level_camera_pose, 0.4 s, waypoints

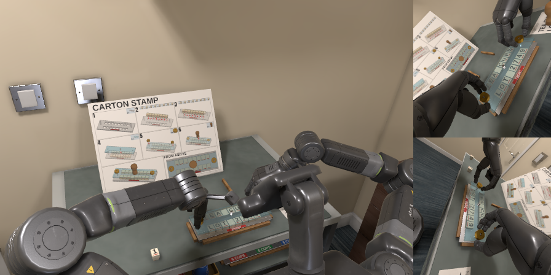R 191 666 732, -1 100 0, -100 -1 0, 28, tips 15 25 124, 24 68 126, 6 68 125, -10 40 66, -22 40 59. L 2 664 654, 0 100 1, -13 1 -99, 28, tips 15 -25 124, 24 -68 125, 7 -68 126, -10 -40 66, -21 -39 59. Base. Camera 723, 2 52 85, 100 -4 0
R548666433499600500400499500028t500500500i500500500m500500500r500500500l500500500 L500666413500600501487501401028t500500500i500500500m500500500r500500500l500500500 B500500500

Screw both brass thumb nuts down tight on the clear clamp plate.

R548667433499600499431499428028t498500500l501499501 L501666414500600501563501422028l501500499
